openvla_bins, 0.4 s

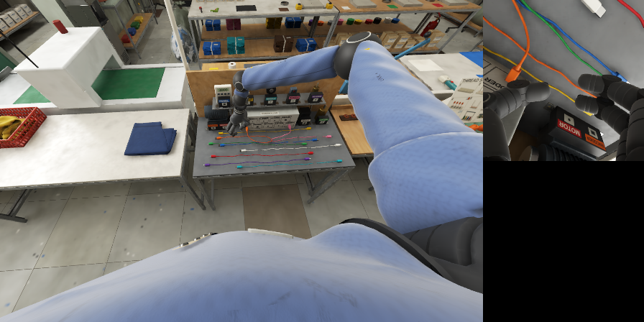R -24 -196 1048, -8 45 89, -78 53 -34, 32, tips 0 -28 159, 15 27 160, -15 26 160. Base. Camera 877, 0 -52 -85

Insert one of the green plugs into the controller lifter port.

95 137 120 129 101 80 54 128 128 128 128 128 128 128 128 128 128 128 128
